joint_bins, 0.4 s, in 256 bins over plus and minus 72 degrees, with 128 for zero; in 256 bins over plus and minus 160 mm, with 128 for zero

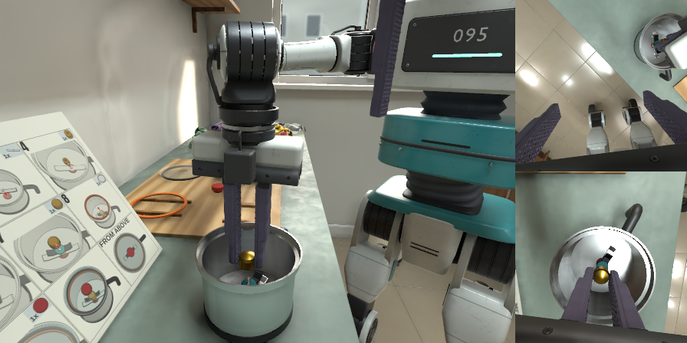R joints 84 27 -87 77 85 -90 -158, 543 -147 94, 0 -1 -100, -47 88 0, 24. L joints 109 16 -84 80 -74 104 -113, 465 45 302, 0 0 -100, 0 -100 0, 128. Torso joints 377. Base. Camera 786 82 334, -71 -62 -33, -66 75 1

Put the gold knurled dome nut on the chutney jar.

126 128 127 127 127 130 127 0 128 128 128 128 128 128 128 255 128 128 128 128
